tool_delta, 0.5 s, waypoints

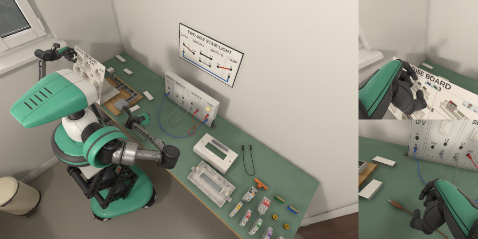R -242 1082 790, -26 90 35, 80 0 59, 13, tips 17 27 106, 17 67 108, 6 43 74, -10 40 66, -21 39 59. L -676 801 1100, 57 78 25, 21 16 -96, 13, tips 17 -27 106, 17 -67 107, 7 -43 74, -10 -40 66, -22 -39 60. Base. Camera 1146, 2 80 59, 100 -2 0

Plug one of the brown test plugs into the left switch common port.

R521403539512501475500t500499501i500500500m500500500l500501499 L500500500500500500501t500500499i500500500m500500500r500500499l500500500 B500500500
